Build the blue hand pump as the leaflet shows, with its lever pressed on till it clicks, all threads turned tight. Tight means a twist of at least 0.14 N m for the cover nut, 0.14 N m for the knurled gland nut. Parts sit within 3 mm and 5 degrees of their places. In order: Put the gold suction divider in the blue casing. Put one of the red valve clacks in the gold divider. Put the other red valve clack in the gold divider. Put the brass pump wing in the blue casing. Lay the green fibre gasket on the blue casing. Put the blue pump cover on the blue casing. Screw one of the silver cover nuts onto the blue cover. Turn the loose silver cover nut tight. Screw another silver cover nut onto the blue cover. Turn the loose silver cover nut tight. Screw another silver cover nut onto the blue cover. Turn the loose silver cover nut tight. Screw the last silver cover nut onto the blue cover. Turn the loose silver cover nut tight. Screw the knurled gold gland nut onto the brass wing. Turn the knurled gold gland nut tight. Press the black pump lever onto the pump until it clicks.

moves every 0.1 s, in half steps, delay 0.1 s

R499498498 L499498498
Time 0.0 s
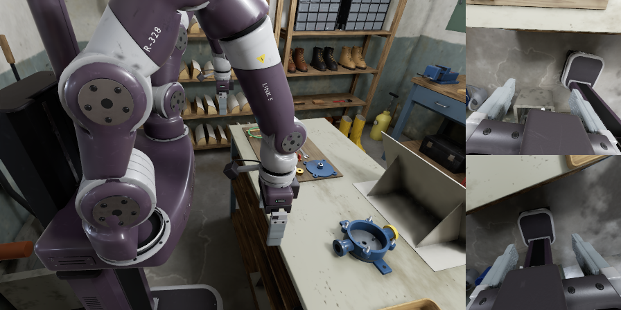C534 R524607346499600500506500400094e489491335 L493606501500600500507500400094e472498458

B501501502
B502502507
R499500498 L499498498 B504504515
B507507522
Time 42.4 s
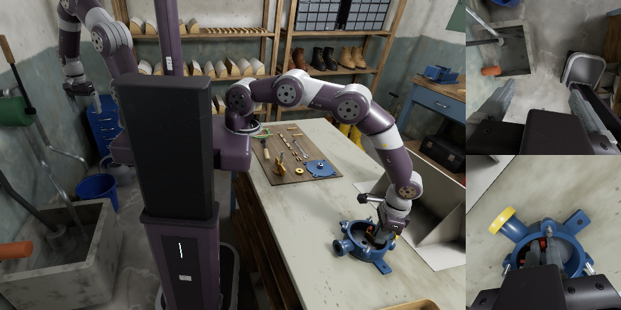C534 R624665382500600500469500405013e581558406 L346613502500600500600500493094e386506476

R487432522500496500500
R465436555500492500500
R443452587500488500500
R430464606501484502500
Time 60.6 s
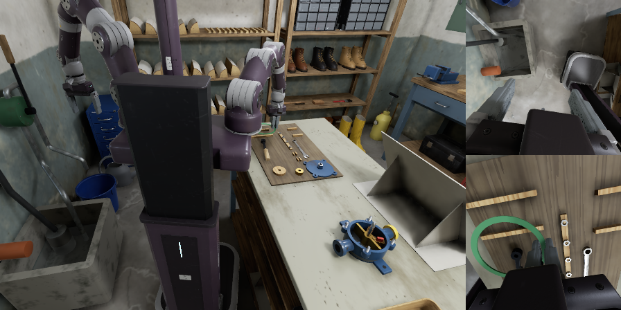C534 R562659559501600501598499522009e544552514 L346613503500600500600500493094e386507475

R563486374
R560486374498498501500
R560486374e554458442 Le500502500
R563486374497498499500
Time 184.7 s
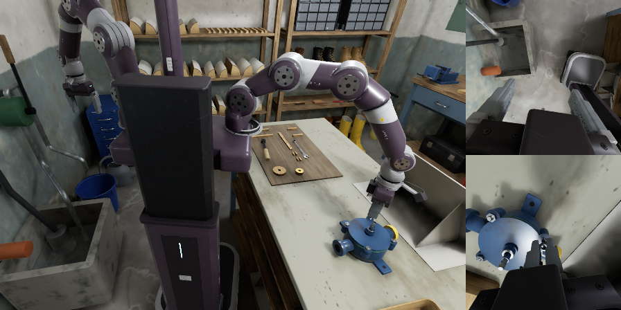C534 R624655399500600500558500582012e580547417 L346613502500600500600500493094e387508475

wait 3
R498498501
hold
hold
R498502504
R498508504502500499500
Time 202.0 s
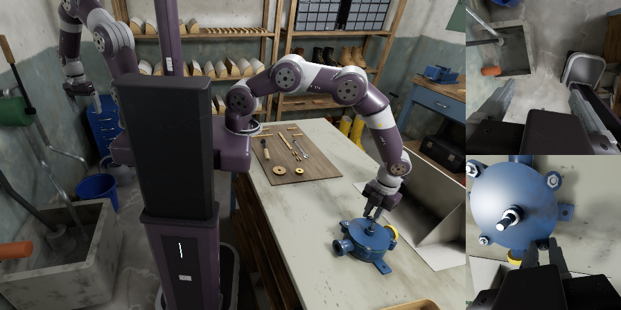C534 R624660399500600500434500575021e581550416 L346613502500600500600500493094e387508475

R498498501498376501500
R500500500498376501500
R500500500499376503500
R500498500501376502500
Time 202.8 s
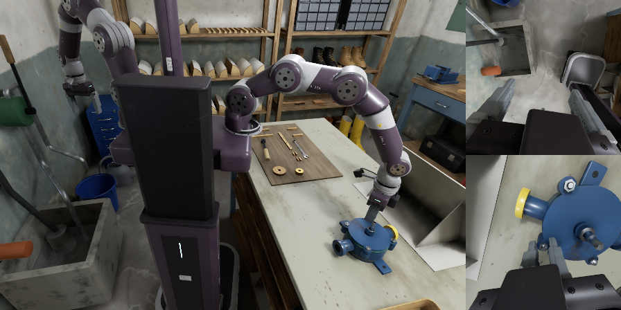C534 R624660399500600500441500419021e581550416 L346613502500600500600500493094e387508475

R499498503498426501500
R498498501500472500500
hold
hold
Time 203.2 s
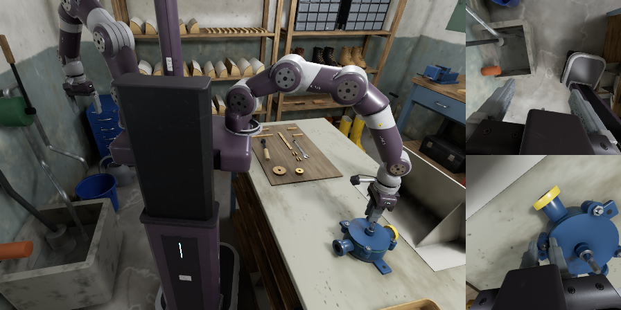C534 R624660399500600500482500402021e581550416 L346613502500600500600500493094e387508475

R501498502500502500479
hold
R500500500500500500500
hold
R500500500500508500500
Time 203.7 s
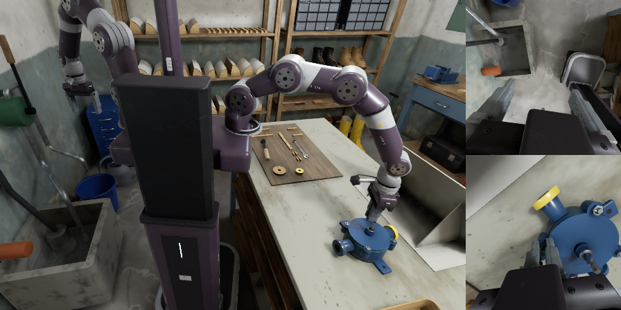C534 R624660399500600500482500402012e581550416 L346613502500600500600500493094e387508475

R498500501500548500500
R498500501500592500500
R498500501500614500500
R498500501500618500500
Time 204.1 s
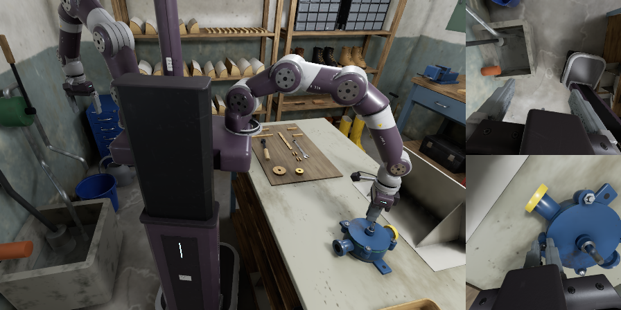C534 R624660399500600500460500408012e581550416 L346613502500600500600500493094e387508475

R500500500501618497500
R498500501501620497500
R498500501499620498500
R498500501500618500500
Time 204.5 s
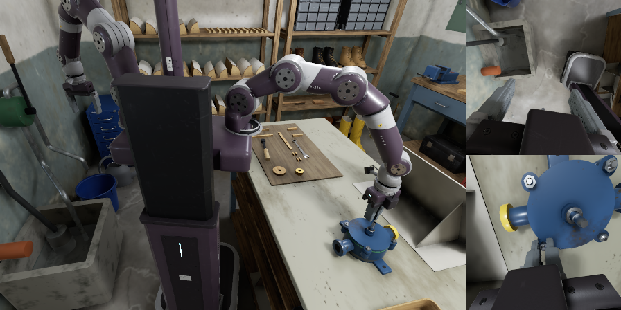C534 R624660399500600500402500480012e581551416 L346613502500600500600500493094e387508475

R498500501502618499500
R498500501501620497500
R498500501499620498500
R498500501500618500500
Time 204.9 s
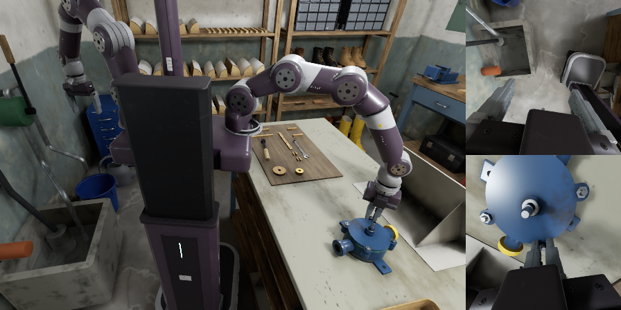C534 R624660399500600500421500562012e581551416 L346613502500600500600500493094e387508475

R498500501500618500500
R498500501500614500500
R498500501499574498500
R498500501499532498500
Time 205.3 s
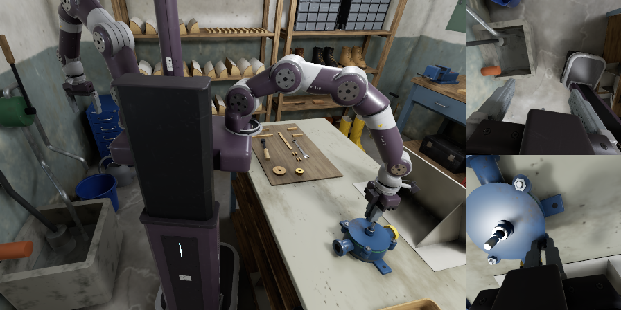C534 R624660399500600500482500598013e581551416 L346613502500600500600500493094e387508475

hold
hold
R498500501500502500510
R498500501500502500508
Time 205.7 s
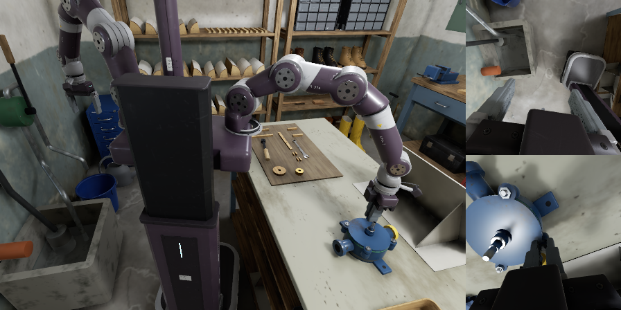C534 R624660399500600500505500600013e581550416 L346613502500600500600500493094e387508475

hold
R501498502500500500500
hold
hold
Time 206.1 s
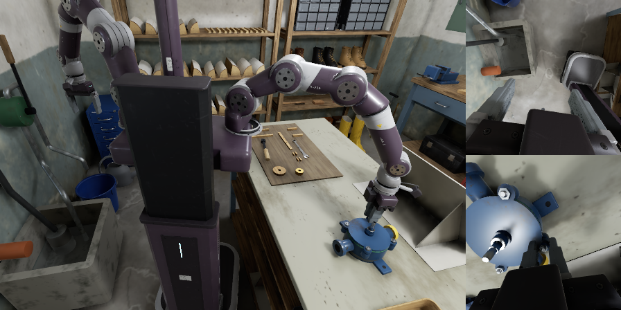C534 R624660399500600500506500600021e581551416 L346613502500600500600500493094e387508475

hold
R500486500
R497474499500498500500
R493464500500484500500
R487464498500464500500
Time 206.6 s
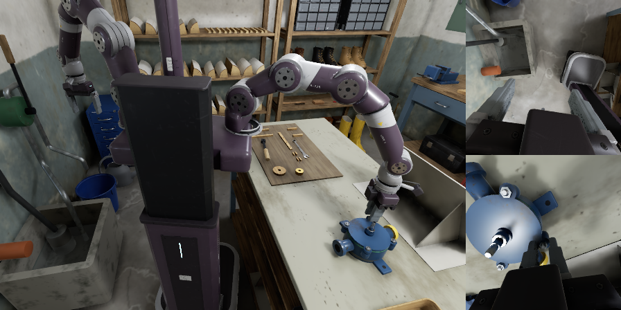C534 R624658399500600500505500600021e581549416 L346613502500600500600500493094e387508475

R476476495500436500500
R468488493499412503500
R464494491499400503500
R464496491500396500500
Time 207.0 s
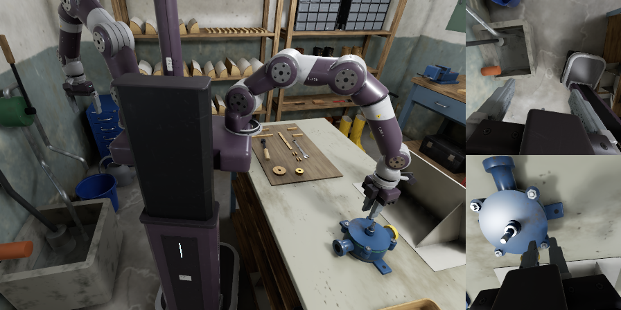C534 R620653398500600500463500593021e578543416 L346613502500600500600500493094e387508475

R463496492500396500500
R463496492499394503500
R463496492499394503500
R463496492499394503500
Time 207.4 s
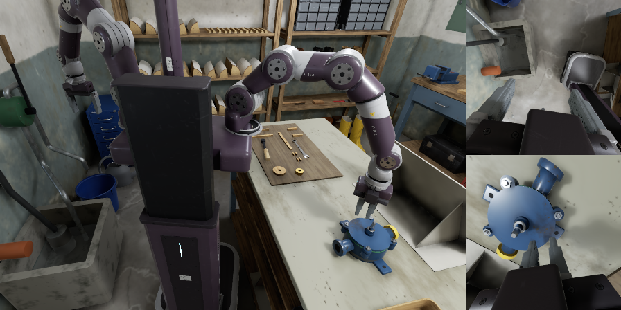C534 R612652396500600500410500543021e574539414 L346613502500600500600500493094e387508475

R463494492500396500500
R463494492500396500500
R465496493498400501500
R468502493499412503500
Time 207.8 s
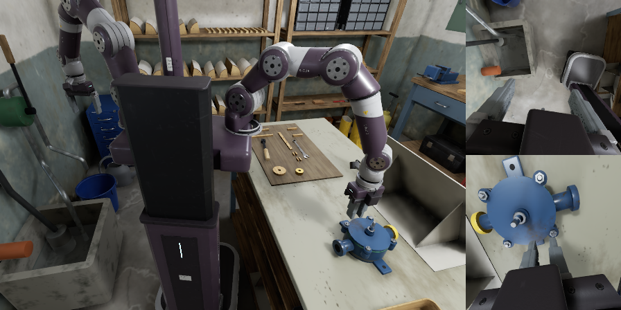C534 R605651394501600500405501469021e570536412 L346613502500600500600500493094e387508475

R479516496499438503500
R490528499501468502500
R497524499500488500500
hold
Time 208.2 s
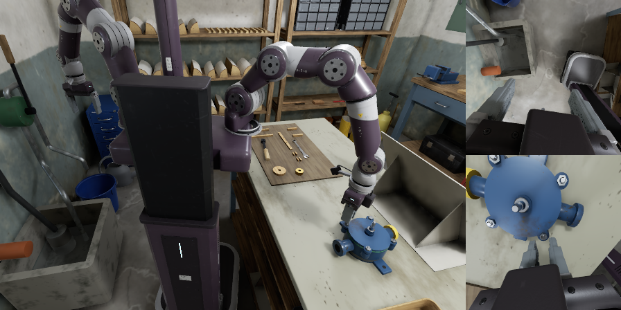C534 R600654393500600500429500429021e569537411 L346613502500600500600500493094e387508475

hold
hold
hold
R502506499
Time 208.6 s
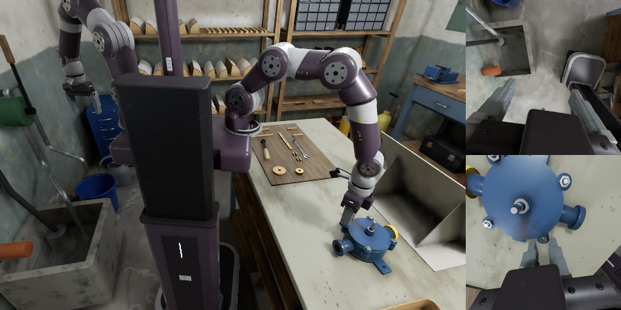C534 R600656393500600500430500428021e570538410 L346613502500600500600500493094e387508475

R506514494
R504520495
R502518499
R500510500
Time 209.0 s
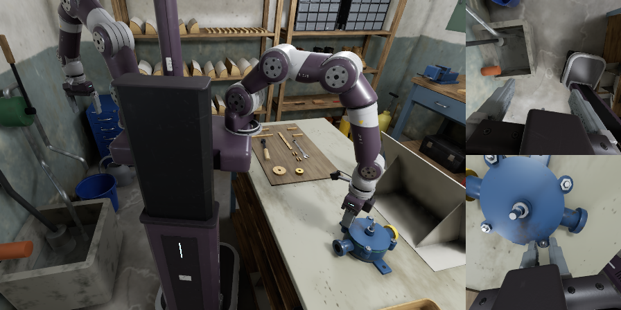C534 R601658392500600500430500429021e571541409 L346613502500600500600500493094e387508475

R500502500
hold
hold
R499498503500500500479
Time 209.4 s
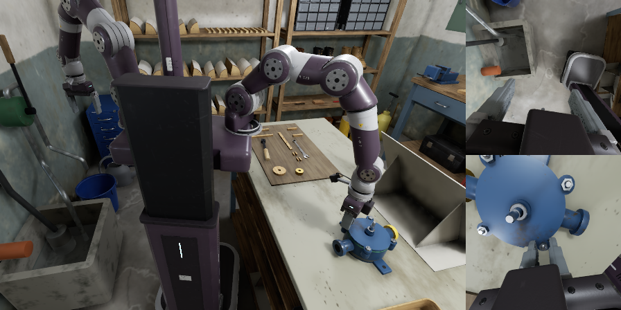C534 R601660392500600500430500429021e571542409 L346613502500600500600500493094e387508475

hold
hold
hold
R500500500500516500500
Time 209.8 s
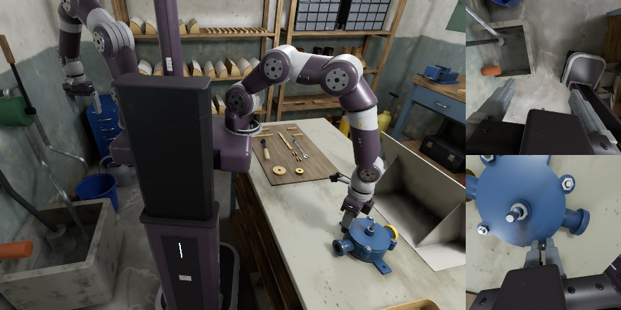C534 R601660392500600500430500428012e571542409 L346613502500600500600500493094e387508475

R500500500500544500500
R500500500500564500500
R500500500500572500500
R500500500500560500500
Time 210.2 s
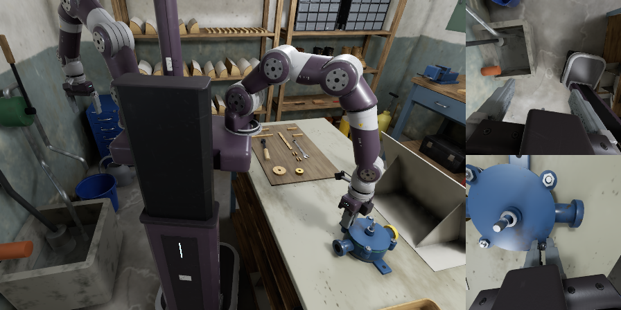C534 R601660392500600500411500454012e571542409 L346613502500600500600500493094e387508475

hold
R498500501500512500500
hold
hold
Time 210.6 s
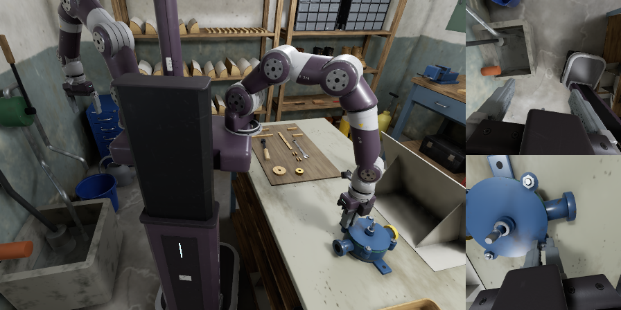C534 R601660392500600500404500472013e571542409 L346613502500600500600500493094e387508475

R498500501500502500533
hold
hold
hold
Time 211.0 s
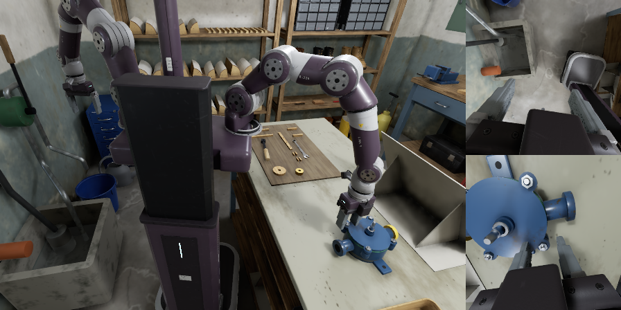C534 R601660392500600500404500472046e571542409 L346613502500600500600500493094e387508475

R501498502
hold
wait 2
R498486501
R499472503
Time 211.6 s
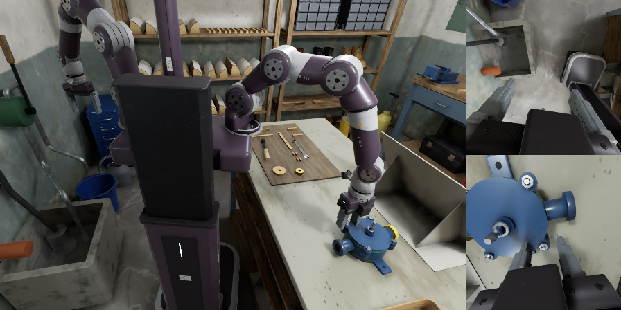C534 R601660392500600500404500473046e571542409 L346613502500600500600500493094e387508475

R499452510500496500500
R495440526500490500500
R489456564500474500500
R482482606500458500500
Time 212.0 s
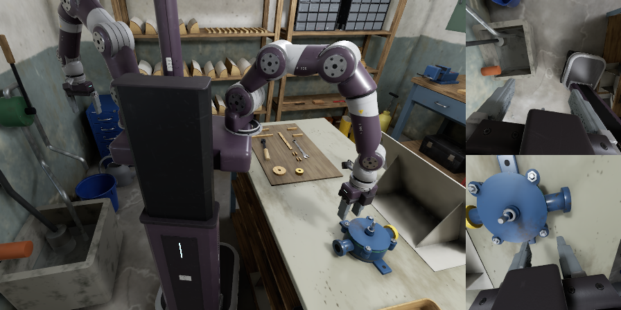C534 R600650395500600500405500468046e569534412 L346613502500600500600500493094e387508475

R479504629500448500500
R478512636501446502500
R478514636501444502500
R477514634501444502500
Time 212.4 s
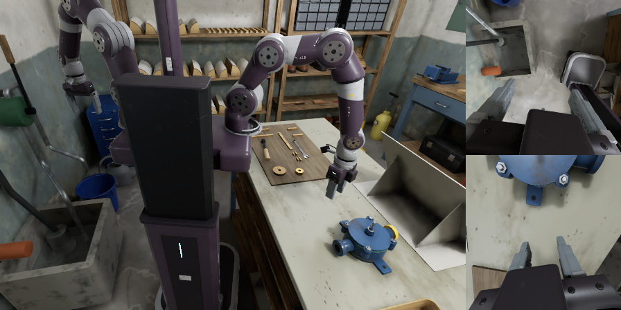C534 R596651421500600499423499436046e569529426 L346613503500600500600500493094e387508475

R476516635503444501500
R476516635503446501500
R475514634502446499500
R470516634503446501500
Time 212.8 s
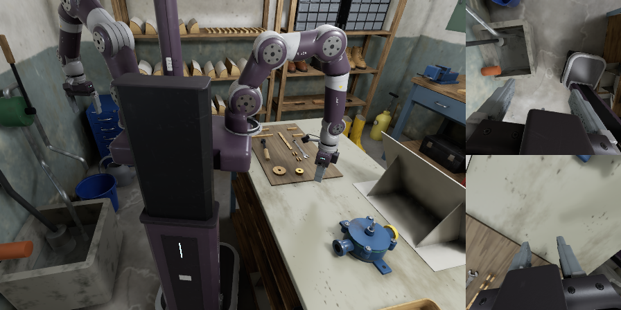C534 R591654448500600499453499412046e571530445 L346613503500600500600500493094e387508475

R463518626503446501500
R462520613503452501500
R468530584503464501500
R478544553503478501500
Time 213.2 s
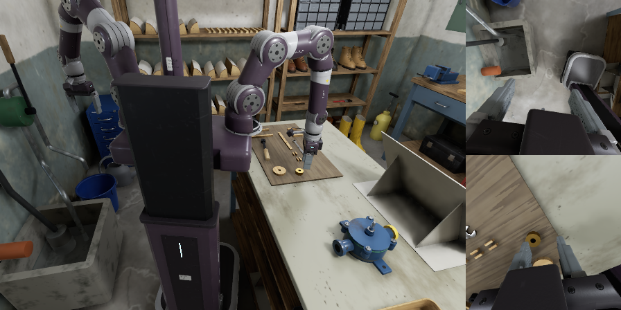C534 R584658473500600499487499401046e568532465 L346613503500600500600500493094e387508475

R489550528503488501500
R495548512
R498530504
hold
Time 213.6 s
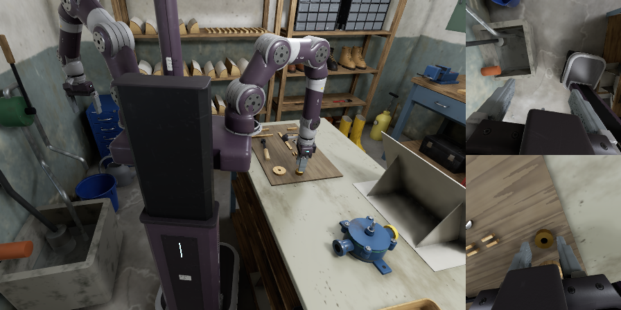C534 R582667478499600499495499400046e570541472 L346613503500600500600500493094e387508475

hold
hold
R501506497500506500500
R502516496500512500500
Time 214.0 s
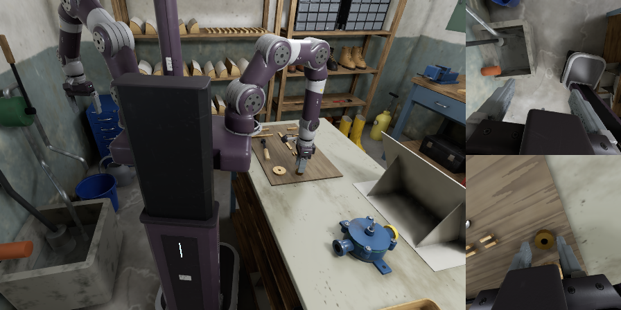C534 R582668478500600500495500400046e570542472 L346613503500600500600500493094e387508475

R502526496502510499500
R501530497
R500520500500502500500
hold
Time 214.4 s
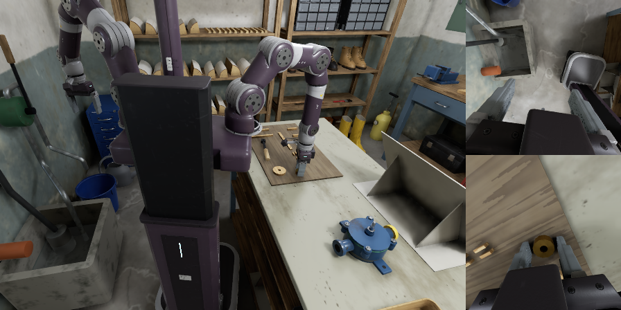C534 R582673478500600500489500401046e572546472 L346613503500600500600500493094e387508475

R499500498
hold
hold
R500498500500500500460
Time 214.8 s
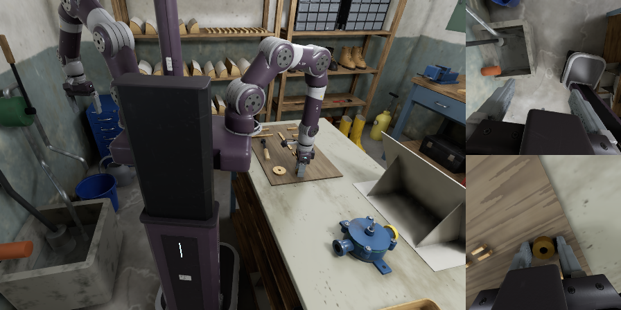C534 R582674477500600500489500401046e572548472 L346613503500600500600500493094e387508475

R500498500500500500460
R500498500500500500490
R500498500500500500490
R500498500500500500490
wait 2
R499492498
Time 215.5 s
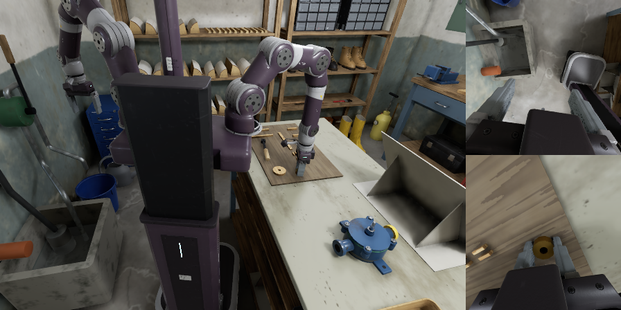C534 R582674478500600500489500401034e572548472 L346613503500600500600500493094e387508475

R499480498
R502454492500494500500e498456492 Le500502500
R507434480500486500500e492438479 Le500504500
R520432447500460500500e498438450 Le500504500
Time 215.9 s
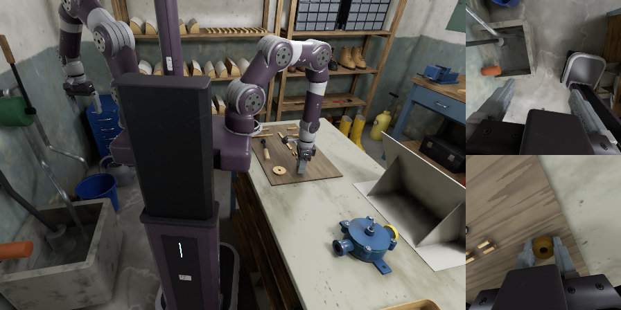C534 R582667477500600500492500400034e572543472 L346613503500600500600500493094e387508475

R530444410500434500500e505452423 Le502504499
R539454386498416501500
R542460375497410499500
R544462370497406499500
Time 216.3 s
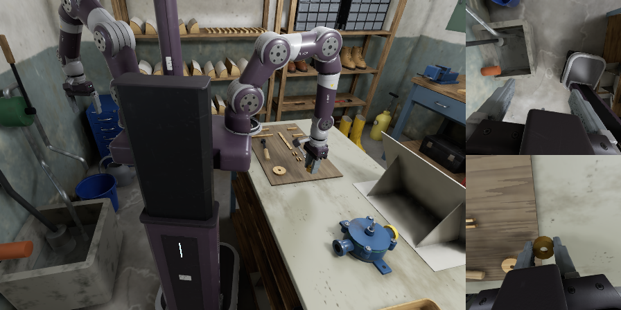C534 R588657462500600501531501405034e572532457 L346613503500600500600500493094e387508475

R545462371496404500500
R545460371496404500500
R542460371496404500500
R545460371497404499500
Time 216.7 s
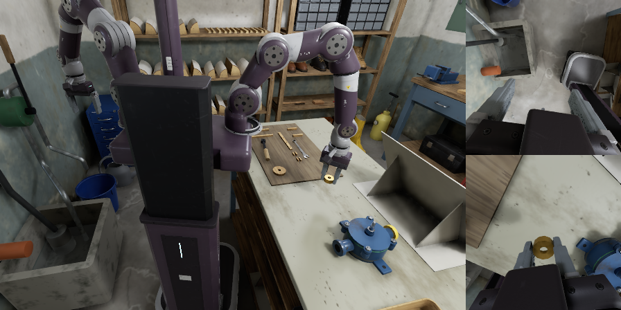C534 R598648433500600501588501453034e572527438 L346613503500600500600500493094e387508474

R545462371497404499500
R543462372497406499500
R543462372496406500500
R542462378496408500500
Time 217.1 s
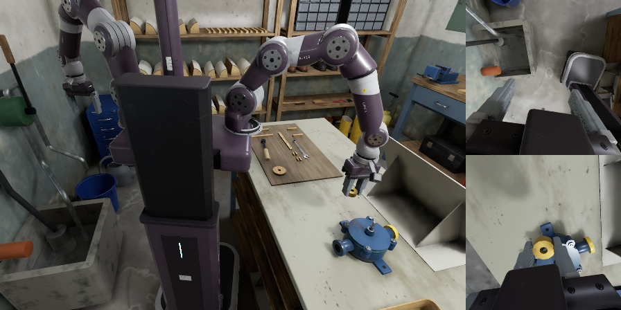C534 R608641407500600502598500519034e570526423 L346613502500600500600500493094e387508474

R539468389497416499500
R530492413497436499500
R520520439497454499500
R509538469499474498500
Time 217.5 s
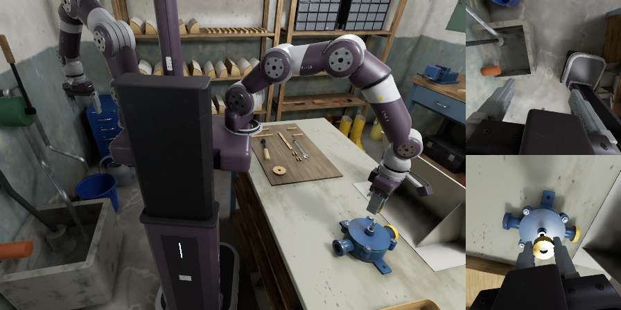C534 R615637387499600501575500567034e571531412 L346613502500600500600500493094e387508475

R505542488499488498500
R501528497
hold
hold
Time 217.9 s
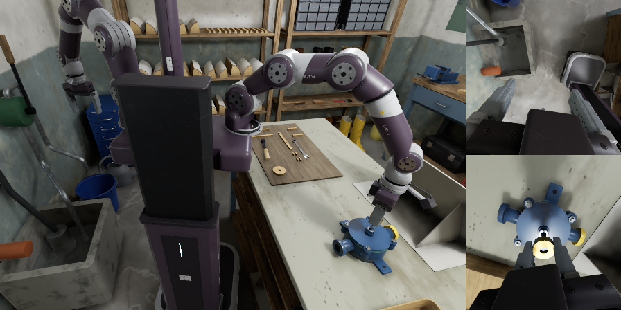C534 R616644384500600500569500573034e573538408 L346613502500600500600500493094e387508475

hold
R498504501
R501512502
R501518502
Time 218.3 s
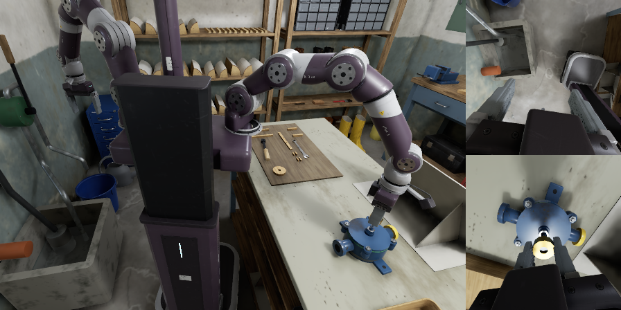C534 R616645384500600500569500573034e574538408 L346613502500600500600500493094e387508475

R499520503
R498522501
R498522501
R498520501
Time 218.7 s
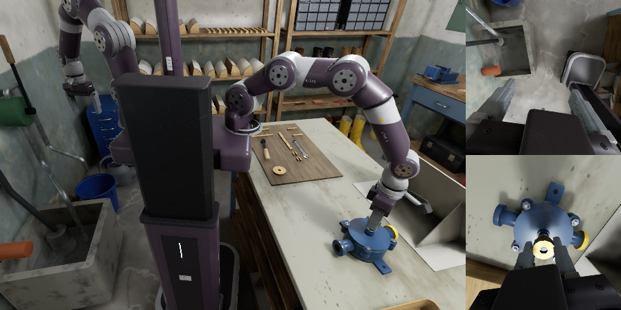C534 R616650384500600500569500573034e575542408 L346613502500600500600500493094e387508475

R498520501
R498516501
R499512503
R499512503
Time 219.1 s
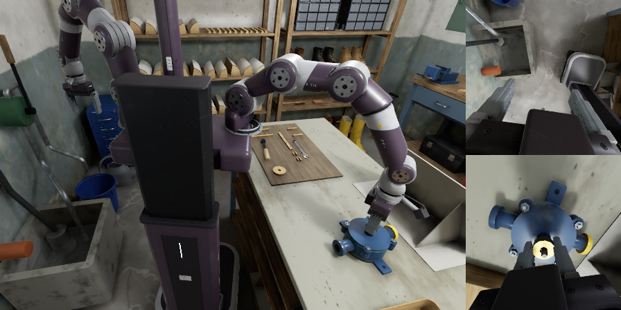C534 R616654384500600500569500573034e576545407 L346613502500600500600500493094e387508475

R498512501
R498506501
hold
hold
R498500501500550500500
